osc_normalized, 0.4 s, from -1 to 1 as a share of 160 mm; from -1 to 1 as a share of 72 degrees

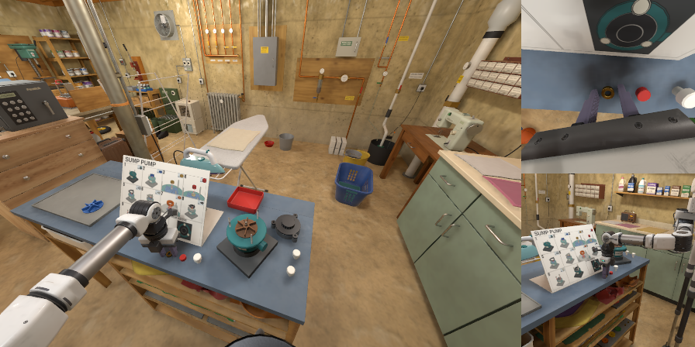R 620 339 12, 0 0 -100, -1 -100 0, 34. Base. Camera 258 -1 628, 82 -1 -57, -1 -100 0

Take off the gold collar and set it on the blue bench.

[-0.001, 0.000, 0.078, 0.000, 0.000, 0.000, 0.30, 0.000, 0.000, 0.000]
